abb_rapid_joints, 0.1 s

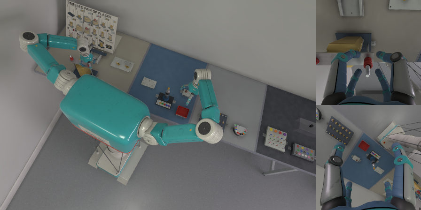R joints -16 134 30 112 -47 81 122, 338 -363 1281, 0 0 -100, 0 100 0, 126, tips 0 -73 123, 72 0 123, 0 72 123, -72 0 123. L joints 51 92 -67 131 -96 71 16, 312 381 1029, -1 -1 -100, 80 -59 0, 53, tips 0 33 123, 33 0 123, 0 -33 123, -33 0 123. Torso joints 584. Base. Camera -293 -350 2419, 38 10 -92, 47 -88 10
T_ROB_R: MoveAbsJ [-16.1,134.3,30.4,112.2,-47.0,81.4,122.4], vmax, fine, tool0;
T_ROB_R: g_MoveTo 126.1;
T_ROB_R: Set_thumb [0.0,-72.6,123.2];
T_ROB_R: Set_index [72.4,0.0,123.3];
T_ROB_R: Set_middle [0.0,72.4,123.3];
T_ROB_R: Set_ring [-72.4,0.0,123.3];
T_ROB_L: MoveAbsJ [50.8,92.4,-67.1,130.9,-96.0,70.8,15.5], vmax, fine, tool0;
T_ROB_L: g_MoveTo 52.6;
T_ROB_L: Set_thumb [0.0,32.9,123.0];
T_ROB_L: Set_index [32.9,0.0,123.4];
T_ROB_L: Set_middle [0.0,-33.0,123.0];
T_ROB_L: Set_ring [-33.1,0.0,123.1];
Set_torso [584.5];
Set_base [0.0,0.0,0.0];

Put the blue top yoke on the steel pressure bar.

T_ROB_R: Set_index [72.3,0.0,123.3];
T_ROB_R: Set_ring [-72.3,0.0,123.3];
T_ROB_L: MoveAbsJ [51.9,93.5,-66.1,131.4,-94.1,71.8,15.0], vmax, fine, tool0;
T_ROB_L: g_MoveTo 52.7;
T_ROB_L: Set_thumb [0.0,32.5,122.9];
T_ROB_L: Set_index [33.3,0.0,123.4];
T_ROB_L: Set_middle [0.0,-33.3,122.9];
T_ROB_L: Set_ring [-32.8,0.0,123.0];
